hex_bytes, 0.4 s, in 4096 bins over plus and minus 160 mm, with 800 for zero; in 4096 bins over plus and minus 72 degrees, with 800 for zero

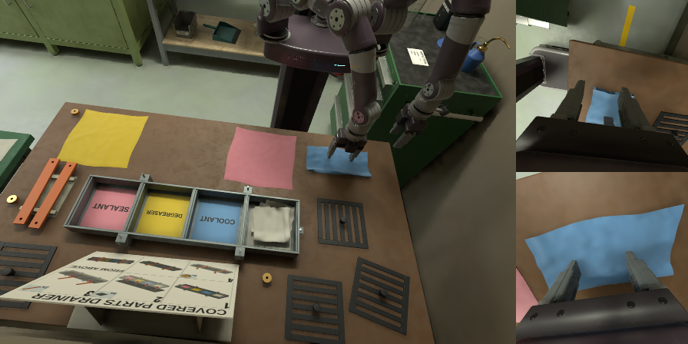R 376 773 570, 0 100 0, 99 0 -11, 74. L 557 687 598, 0 100 0, -9 0 -100, 54. Base. Camera 812, 7 85 53, 100 -8 0

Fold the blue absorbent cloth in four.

8057F88C38008008003708008008008008008006BE800800800
